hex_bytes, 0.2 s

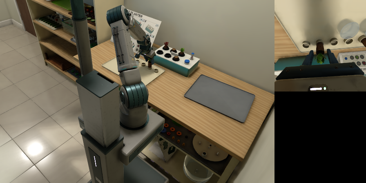R 122 837 1303, 27 92 30, -75 0 66, 46. Base. Camera 906, 2 66 75, 100 -4 0

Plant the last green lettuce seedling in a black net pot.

807800816800800800942800800800
